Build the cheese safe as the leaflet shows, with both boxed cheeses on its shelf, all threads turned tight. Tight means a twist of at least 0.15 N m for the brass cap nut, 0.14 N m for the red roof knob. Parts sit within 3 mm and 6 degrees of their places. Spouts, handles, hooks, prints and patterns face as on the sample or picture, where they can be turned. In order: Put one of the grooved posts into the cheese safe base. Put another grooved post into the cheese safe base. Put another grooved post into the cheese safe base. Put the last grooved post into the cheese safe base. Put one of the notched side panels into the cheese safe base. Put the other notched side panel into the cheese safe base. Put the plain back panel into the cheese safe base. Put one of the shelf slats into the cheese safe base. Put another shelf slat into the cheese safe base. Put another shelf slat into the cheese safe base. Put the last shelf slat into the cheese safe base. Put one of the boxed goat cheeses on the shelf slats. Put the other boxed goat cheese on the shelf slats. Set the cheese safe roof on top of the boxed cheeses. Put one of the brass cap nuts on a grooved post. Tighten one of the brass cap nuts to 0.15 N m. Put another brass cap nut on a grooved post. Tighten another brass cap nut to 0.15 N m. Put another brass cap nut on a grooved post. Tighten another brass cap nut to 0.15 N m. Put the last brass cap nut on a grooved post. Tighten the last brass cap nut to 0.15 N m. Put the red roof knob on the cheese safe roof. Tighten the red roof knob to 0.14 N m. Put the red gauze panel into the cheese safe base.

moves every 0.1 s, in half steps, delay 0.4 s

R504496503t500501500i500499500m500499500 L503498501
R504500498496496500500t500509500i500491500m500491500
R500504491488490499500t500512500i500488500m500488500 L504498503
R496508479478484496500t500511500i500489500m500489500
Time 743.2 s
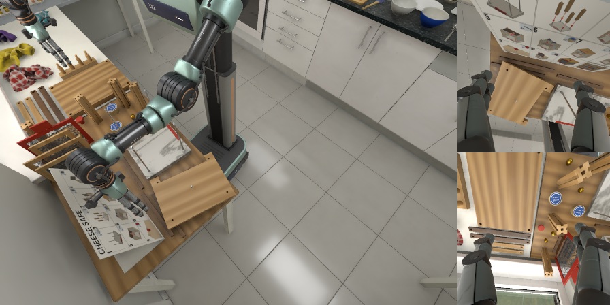C559 R310651469500600500580500440126t500425646i512574647m488574647e335549532 L413677317500600500420500560126t500575645i512426647m488426647e461620380

R492512466466478495500t500508499i500490499m500490499
R489510456455474500500t500506500i500489500m500489500
R488504445447474502500t500506500i500489500m500489500
R484492441443480506500t500506500i500488500m500488500
R477480442443488511500t500507500i500489500m500489500
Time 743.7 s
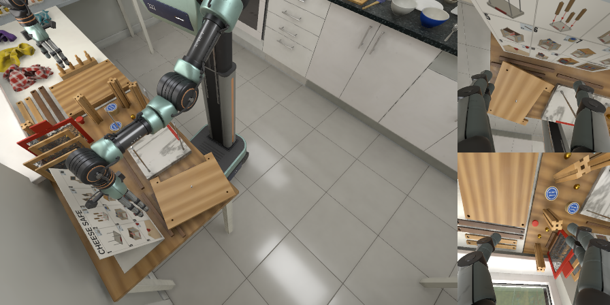C559 R309653465503599488585491448106t500438646i512561647m488561647e335553535 L413677317500600500420500560126t500575645i512426647m488426647e461620381

R474472444445494515500t500508500i500489500m500489500e513566529
R468466451450500516500t500508500i500495500m500495500e507538514
R466462459454506516500t500509500i500495500m500495500e505524509
R461462468457510517500t500509500i500496500m500496500e503514505
R459460476462514517500t500509500e506520508
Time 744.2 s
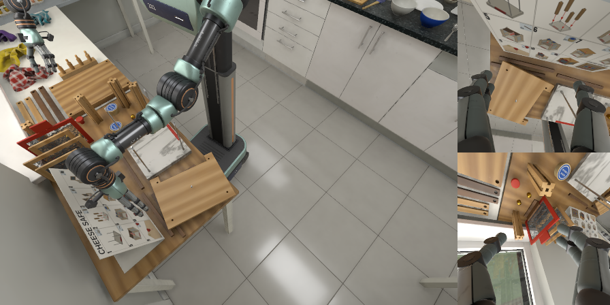C559 R303651448504581442593477473080t500447646i512544647m488544647e337571545 L413677317500600500420500560126t500575645i512426647m488426647e461620381

R451456482461520520500t500503499i500494499m500494499e513548516
R441450490460528523500t500501500i500499500m500499500e520570517
R436454498463532521500t500502500e522580513
R449468506474528515500e519564506
R460480509482524509500e513548500
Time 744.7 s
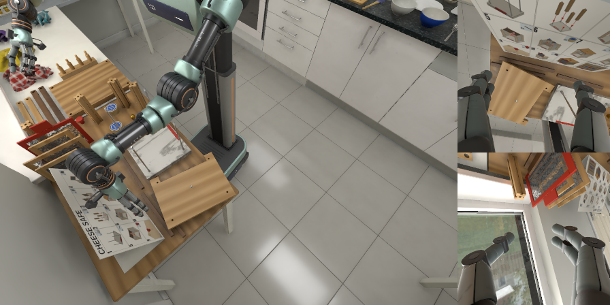C559 R290641437486551415595482473060t500460646i512537647m488537647e338578548 L413677317500600500420500560126t500575645i512426647m488426647e461620380

R467484510488522508500
R467484510488522508500
R467490514489522505500
R465500520491526505500
R464506523495530503500
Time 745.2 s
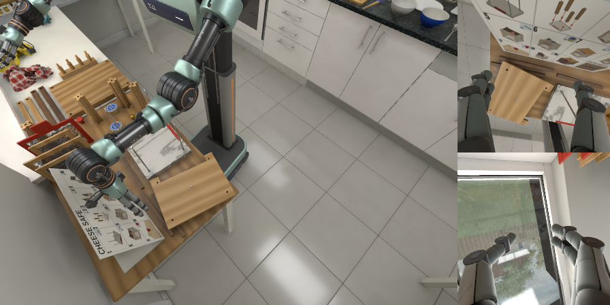C559 R274632437458525413588486454057t500462646i512536647m488536647e343594551 L413677317500600500420500560126t500575645i512426647m488426647e461620380

R464508523496532502500
R471518517501530497500
R480536510508526494500
R488548506513524491500
R495550498515520490500
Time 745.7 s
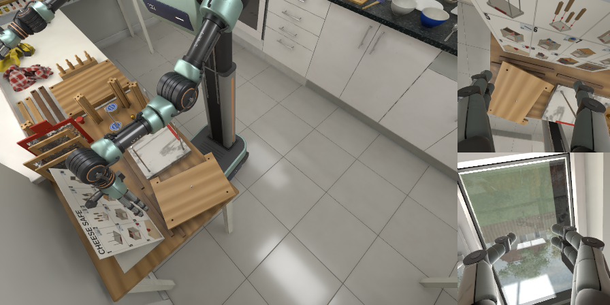C559 R262632441437517424574485435057t500462646i512536647m488536647e346606549 L413677317500600500420500560126t500575645i512426647m488426647e461620380

R512560478523512488500
R529568456532500488500
R542564436536488491500
R552554425536478495500
R553538424535472503500
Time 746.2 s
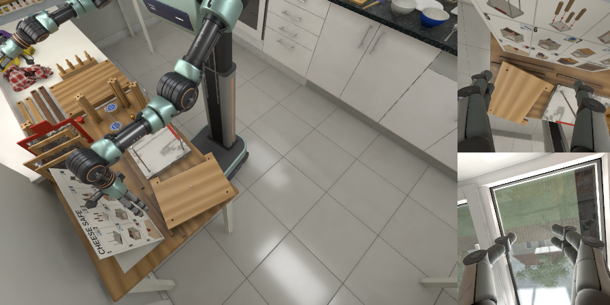C559 R257645442424529442557488419057t500462646i512536647m488536647e351622540 L413677317500600500420500560126t500575645i512426647m488426647e461620380

R549526428532470506500
R537514445524476508500
R526508467514484506500
R515502486508492503500
R505498497
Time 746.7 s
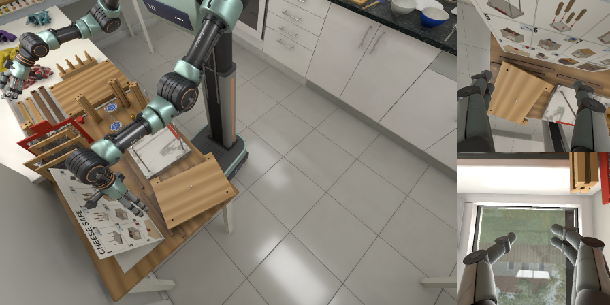C559 R269661423435551444569511429057t500462646i512536647m488536647e358638519 L413677317500600500420500560126t500575645i512426647m488426647e461620381

hold
hold
hold
hold
R504496503
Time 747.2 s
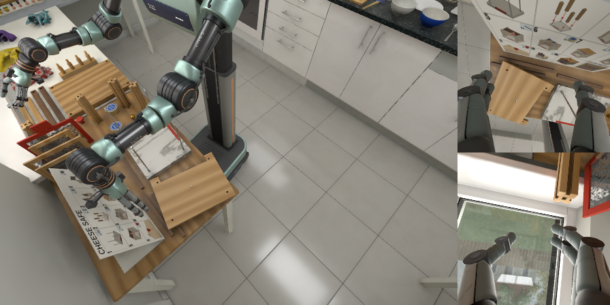C559 R273663417439555443576520438057t500462646i512536647m488536647e360641510 L413677317500600500420500560126t500575645i512426647m488426647e461620381

R504494503
hold
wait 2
R507506492500500496500 L514504515t500492500i500509500m500509500
R512518483503504487500 L529512530t500488500i500512500m500512500
R516532470505508479500 L547524548t500489500i500511500m500511500
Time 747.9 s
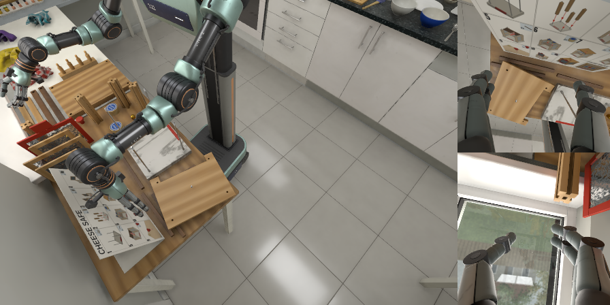C559 R273663417439555443576520438057t500462646i512536647m488536647e360641511 L413677317500600500420500560126t500575645i512426647m488426647e461620381

R519544461506510472500 L558532562t500491500i500511500m500511500
R520548456507512470500 L567538571t500493500i500510500m500510500
R521546458508512471500 L569538575t500494500i500504500m500504500
R518534469507508479500 L570538577t500495500i500503500m500503500
R512522480504506485500 L571538578t500499501i500505500m500505500
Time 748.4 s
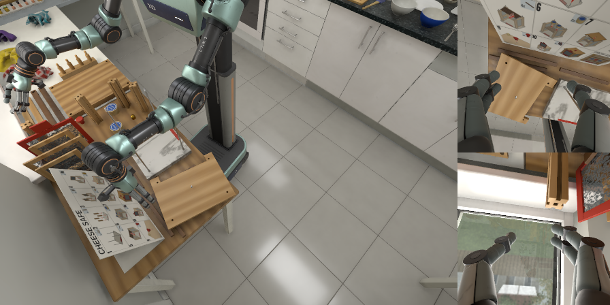C559 R275669412444563446575512435057t500462646i512536647m488536647e361642504 L420681324500600500420500560108t500563646i512438647m488438647e466630386

R507510492 L571538578t500502500i500502500m500502500
L568538578t500500499
L567538576t500488500i500508500m500508500
L569538575t500497500i500499500m500499500
L569540575
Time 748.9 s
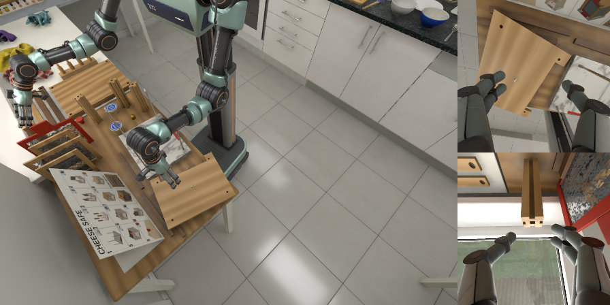C559 R279679403454576454571500430057t500462646i512536647m488536647e362640488 L439692345500600500420500560092t500556646i512448647m488448647e484649406

L568540573t500504499
L570540577
L568538578
L567538576
L567538576
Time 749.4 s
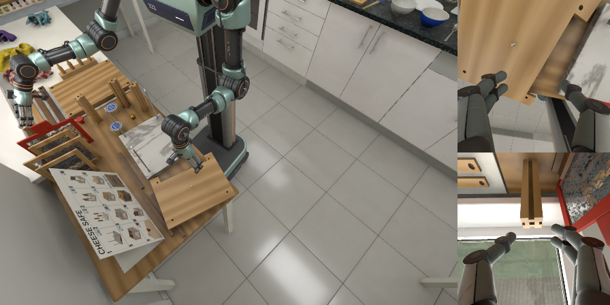C559 R279679403454576454571500430057t500462646i512536647m488536647e362639487 L458703365500600500420500560088t500553646i512448647m488448647e504655426

L569538575
L570540577
L569540575
L567540576
L566542574
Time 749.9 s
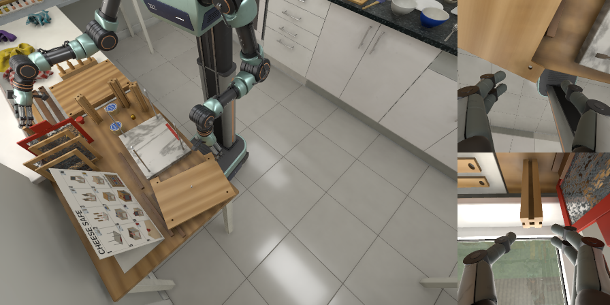C559 R279679403454576454571500430057t500462646i512536647m488536647e362639487 L477714386500600500420500560090t500554645i512447647m488447647e526651445

L566546572
L560550566
L551552557
L532546537
L517536521
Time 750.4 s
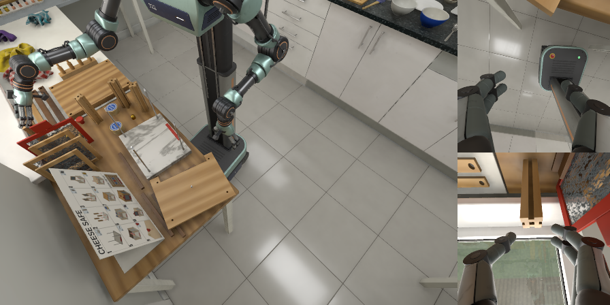C559 R279679403454576454571500430057t500462646i512536647m488536647e362639487 L495726406500600500420500560090t500554645i512447647m488447647e543639460

L506520508
L504506503
hold
hold
hold
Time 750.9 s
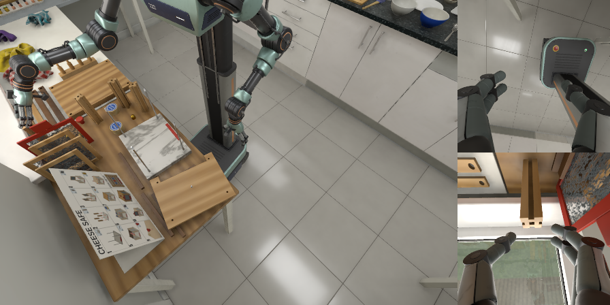C559 R279679403454576454571500430057t500462646i512536647m488536647e362639487 L505738417500600500420500560090t500554645i512447647m488447647e547633467

hold
R499498503 L501498502
hold
R501498502
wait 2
R501516502502502499500t500505500i500495500m500495500
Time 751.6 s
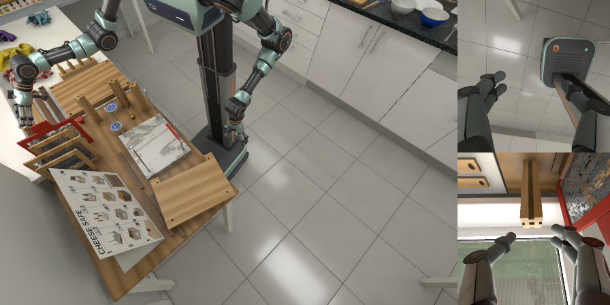C559 R279679403454576454571500430057t500462646i512536647m488536647e362639487 L505738417500600500420500560090t500554645i512447647m488447647e547633467

R501534502501502497500
R501544502t500505500i500495500m500495500
R501546502t500507499i500495499m500495499
R501536502t500501500i500499500m500499500
R501522502
Rt500498500
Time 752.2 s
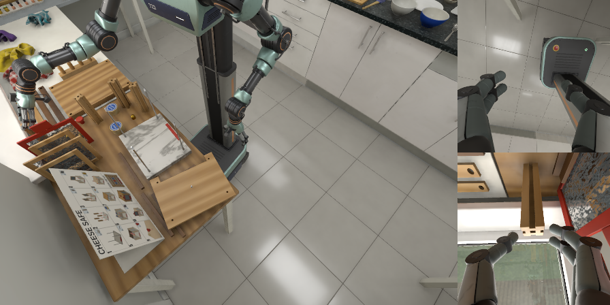C559 R279685403455577455570500429049t500466646i512532647m488532647e362639486 L505738417500600500420500560090t500554645i512447647m488447647e547633467

R503500501
hold
hold
Rt500504500i500495500m500495500
R501500502t500508500i500493500m500493500
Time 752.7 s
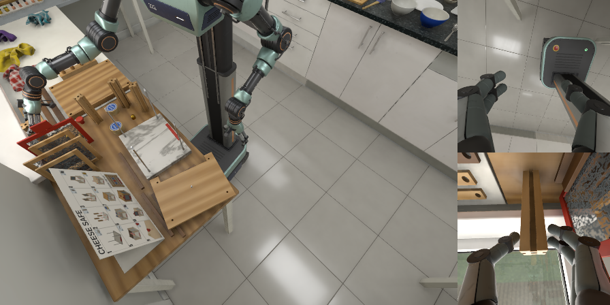C559 R279692403455577455570500429045t500468645i512531647m488531647e363639485 L505738417500600500420500560090t500554645i512447647m488447647e547633467

Rt500507499i500494499m500494499
Rt500502500i500497500m500497500
hold
Rt500511497i500492498m500492498
Rt500521493i500485495m500485495
Rt500526489i500480493m500480493
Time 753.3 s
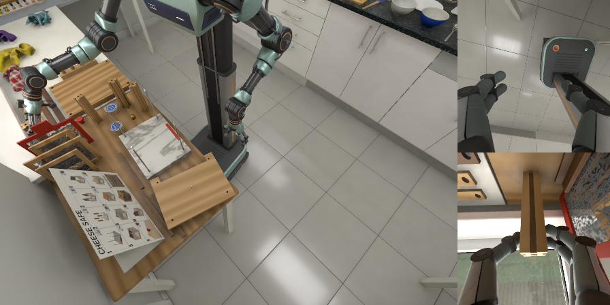C559 R279692403455577455570500429035t500473645i512525647m488525647e363639484 L505738417500600500420500560090t500554645i512447647m488447647e547633467

Rt500524490
Rt500524490i500480493m500480493
hold
hold
R503496501
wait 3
R503478501
R503454501500498500500
R499426503500492500500
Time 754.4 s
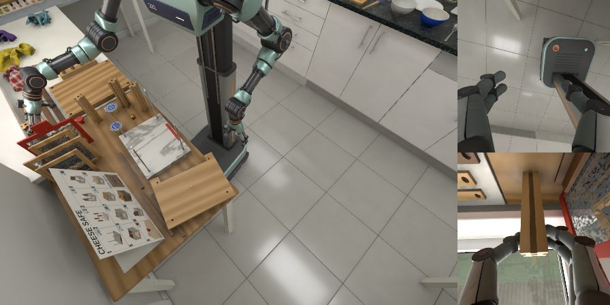C559 R279692403455577455570500429030t500477645i512523646m488524646e363639484 L505738417500600500420500560090t500554645i512447647m488447647e547633467

R500406504500484500500
R501392502500480500500
R504388500498478501500
R509388495498478501500
R516390492500478500500
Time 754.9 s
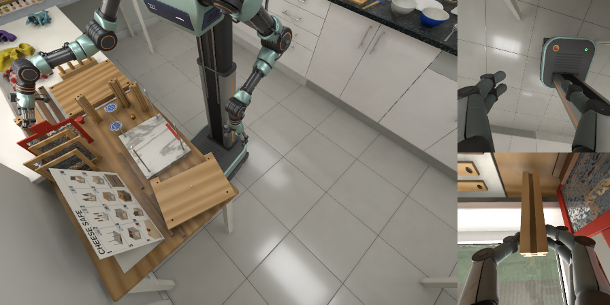C559 R279681403457577453573500432030t500477645i512523646m488524646e361639486 L505738417500600500420500560090t500554645i512447647m488447647e547633467

R526392485500478500500
R533396481500478500500
R540400477500480500500
R546404472498480501500
R551414468498480501500
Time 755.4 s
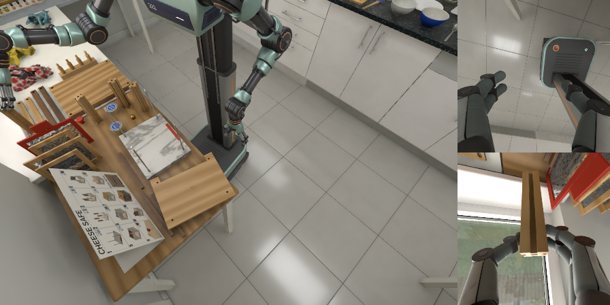C559 R281652402467577445586500448030t500477645i512523646m488524646e353633489 L505738417500600500420500560090t500554645i512447647m488447647e547633467

R552424469500482500500
R544442476500486500500
R528464484500490500500
R514480493
hold
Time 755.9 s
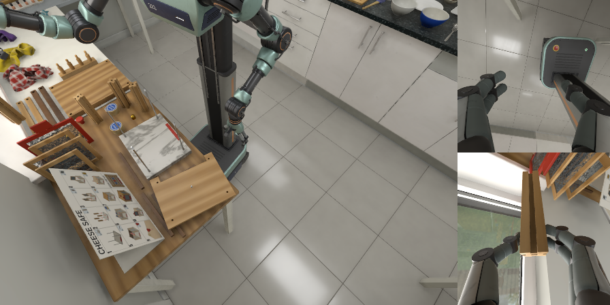C559 R293626394478576439594500466030t500477645i512523646m488524646e349626481 L505738417500600500420500560090t500554645i512447647m488447647e547633467

hold
hold
R503496501
hold
R504498500
